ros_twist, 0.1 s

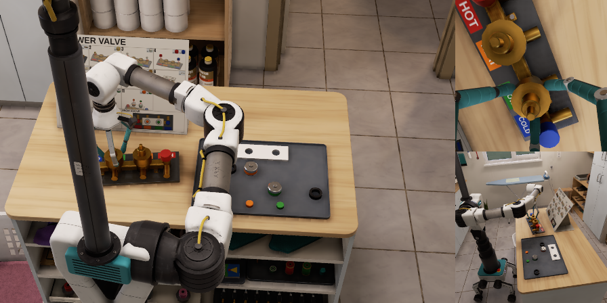R 504 179 70, 0 0 -100, -80 60 0, 50, tips 0 -31 199, 29 10 199, -24 20 199. Base. Camera -690 -415 1495, 66 14 -74, 21 -98 1

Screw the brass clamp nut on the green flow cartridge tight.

twist: {linear: {x: 0.002, y: 0.005, z: 0.003}, angular: {x: 0.00, y: 0.00, z: 0.00}}
gripper: {position: 0.035}
thumb: {thumb_x: 0.000, thumb_y: 0.000, thumb_z: 0.000}
index: {index_x: -0.009, index_y: 0.020, index_z: -0.002}
middle: {middle_x: -0.009, middle_y: -0.018, middle_z: -0.001}
cmd_vel: {linear: {x: 0.000, y: 0.000}, angular: {z: 0.00}}
